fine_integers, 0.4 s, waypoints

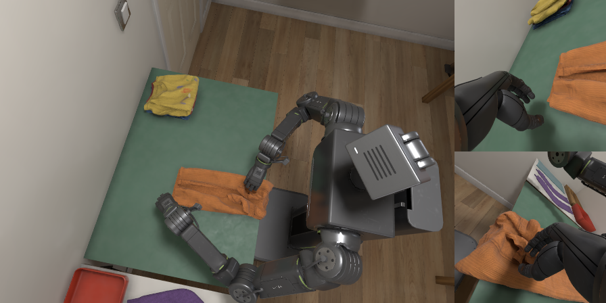R 267 -52 56, 0 0 -100, 24 97 0, 22, tips 13 22 104, 18 57 105, 4 57 105, -11 57 102, -23 59 92. L 574 105 81, 0 0 -100, -77 64 0, 31, tips 13 -18 105, 17 -61 105, 4 -61 105, -10 -61 103, -23 -63 92. Base. Camera 398 262 1155, 1 -36 -93, -98 -20 7
26673,-5246,5555,3830,31172,62,2186,1256,2226,10433,1765,5653,10532,352,5691,10549,-1069,5709,10206,-2341,5917,9185,57381,10531,8120,13258,-28454,-24,3074,1272,-1756,10462,1716,-6086,10485,359,-6093,10530,-1047,-6143,10251,-2283,-6283,9187,0,0,0

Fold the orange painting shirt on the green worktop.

32391,-11153,10222,3818,31181,46,2204,1220,2174,10459,1746,5660,10519,355,5704,10551,-1091,5717,10219,-2335,5924,9183,57369,10072,8251,12969,-28646,225,3092,1271,-1765,10462,1713,-6070,10482,384,-6045,10525,-1047,-6095,10233,-2276,-6289,9185,-25,-1,0
